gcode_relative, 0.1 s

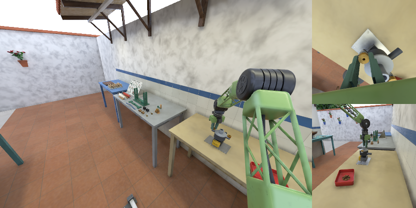R 922 242 131, 0 0 -100, 68 -74 0, 25. Base. Camera 16 247 740, 74 51 -43, 57 -82 0

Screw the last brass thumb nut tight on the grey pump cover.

G91 G1 X0.6 Y0.0 Z0.0 A-0.2 B-0.2 C-3.3 S21.5
